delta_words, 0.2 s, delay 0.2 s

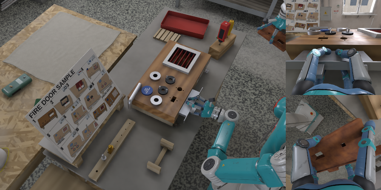R 661 962 1079, 0 100 -1, 62 1 79, 84, tips 0 -47 123, 90 0 114, 0 50 123, -88 0 115. L 220 1142 800, -88 3 47, 32 -71 63, 17, tips 0 16 122, 17 0 122, 0 -15 123, -15 0 122. Base. Camera 1229, -1 80 60, 100 1 0

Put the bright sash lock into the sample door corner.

R up 2 near 1 tipaway 0 close 15t500539487i495500504m500447478r503500502 L right 1 up 1 near 1 tipaway 0 close 5t500501501
